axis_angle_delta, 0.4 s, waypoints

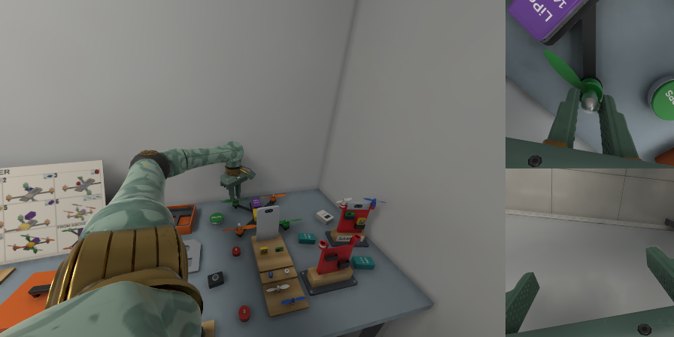R 398 -379 137, 0 0 -100, 0 100 0, 110. L 396 646 62, 0 0 -100, -96 -28 0, 22. Base. Head 60 26. Camera 156 80 502, 45 78 -44, 86 -50 0

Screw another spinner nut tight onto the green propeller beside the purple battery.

right position: 0.0 0.0 0.0; rotation: 0.89 0.17 -0.42 0.3
left position: 0.0 0.0 0.0; rotation: 0.04 -0.01 -1.00 5.2; gripper: 0.0
base: 0.0 0.0 0.0
head: -0.1 0.0
